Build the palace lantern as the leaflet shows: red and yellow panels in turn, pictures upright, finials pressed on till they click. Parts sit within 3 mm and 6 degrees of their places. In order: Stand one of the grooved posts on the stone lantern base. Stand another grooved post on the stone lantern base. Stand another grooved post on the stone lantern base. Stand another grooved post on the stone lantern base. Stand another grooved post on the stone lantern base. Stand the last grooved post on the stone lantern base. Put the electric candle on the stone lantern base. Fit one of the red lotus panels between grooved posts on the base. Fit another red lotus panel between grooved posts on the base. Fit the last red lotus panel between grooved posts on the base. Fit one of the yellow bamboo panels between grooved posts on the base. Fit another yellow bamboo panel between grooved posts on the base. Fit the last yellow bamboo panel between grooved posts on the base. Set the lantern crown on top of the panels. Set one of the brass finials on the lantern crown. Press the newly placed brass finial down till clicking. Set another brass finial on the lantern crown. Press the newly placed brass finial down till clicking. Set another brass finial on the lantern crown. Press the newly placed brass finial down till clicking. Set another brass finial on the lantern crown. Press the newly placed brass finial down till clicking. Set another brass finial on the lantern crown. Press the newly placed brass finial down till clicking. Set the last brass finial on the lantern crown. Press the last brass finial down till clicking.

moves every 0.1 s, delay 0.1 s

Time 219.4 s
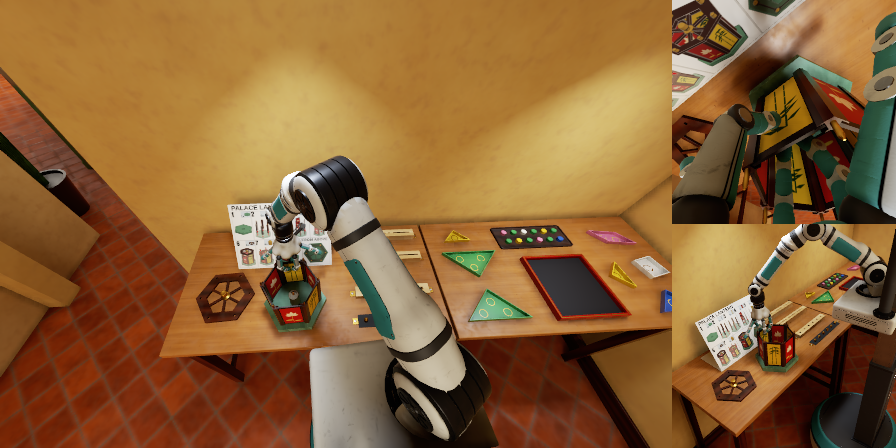C550 R456705373502599489509489401022t500481646i611464630m511515646r489515646l392465634e498569324

R501474499l496499496
R501472500
R501471499
R502470499l497499497
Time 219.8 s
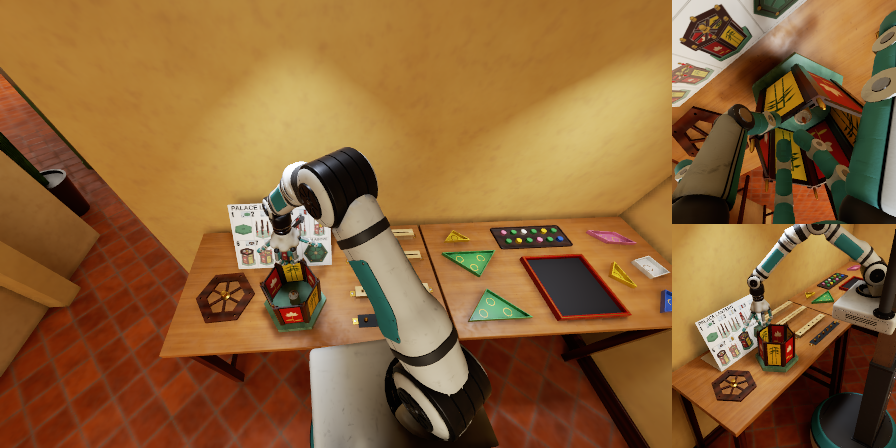C550 R456694373502599489509489401022t500481646i613464629m511515646r489515646l389464631e501563321

R501479499
R501491499
Rl498499498
hold
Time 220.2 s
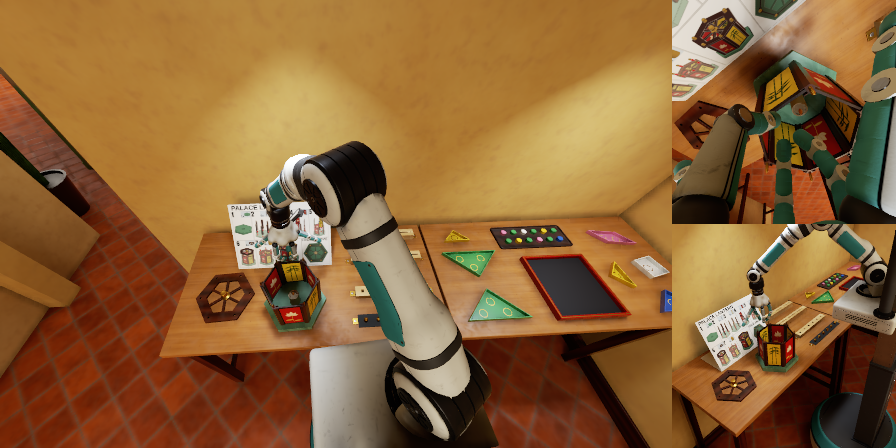C550 R456687373502599489509489401022t500481646i613464629m511515646r489515646l388464630e503559318

hold
Rl500500499 B499503499
B496509498
B492516496
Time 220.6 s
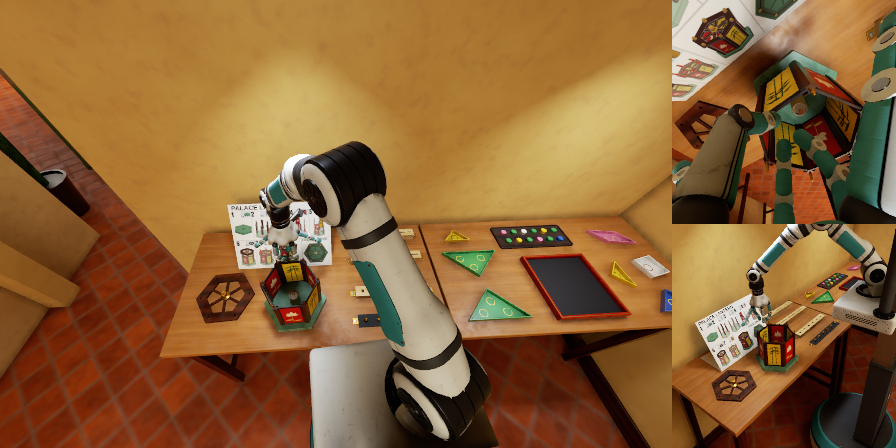C550 R456687373502599489509489401022t500481646i613464629m511515646r489515646l388464630e502559318

B488524494
Rl498499498 B485531492
Rl498499498 B483536490
B481539489
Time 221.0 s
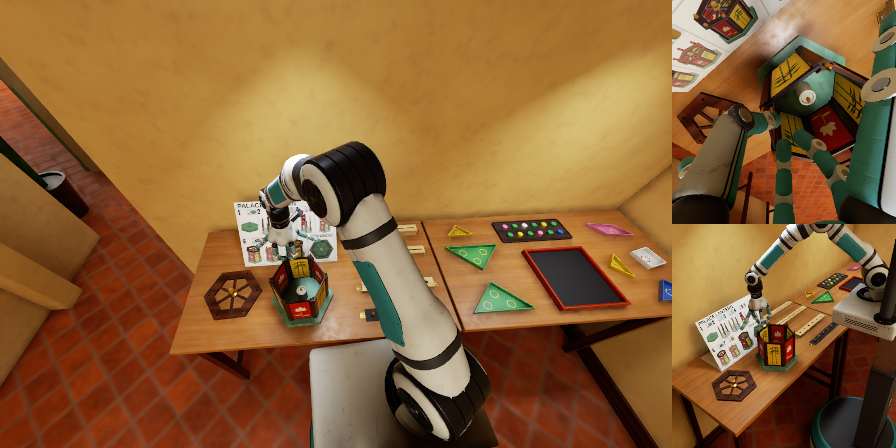C550 R456687373502599489509489401022t500481646i613464629m511515646r489515646l392465633e504559319

Rl496499496 B480542489
B479545489
Rl497499498 B479546488
B479545488
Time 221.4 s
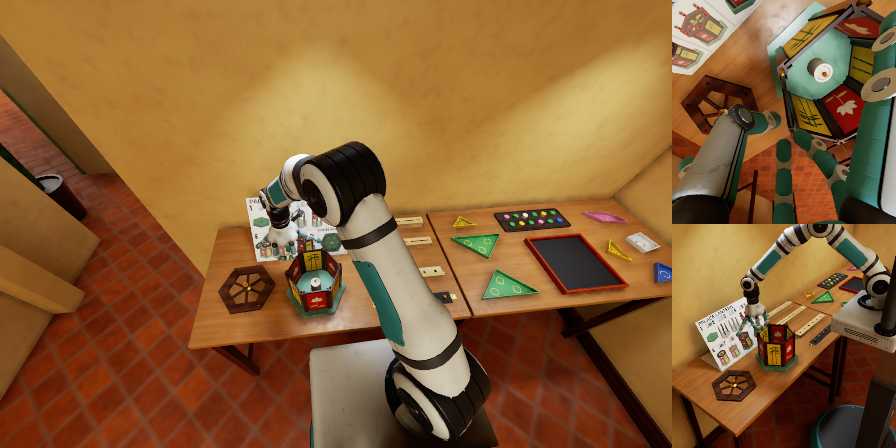C550 R456687373502599489509489401022t500481646i613464629m511515646r489515646l391465633e504559319

Rl496499496 B480543489
Rl497499497 B481539490
B483534491
B486529492
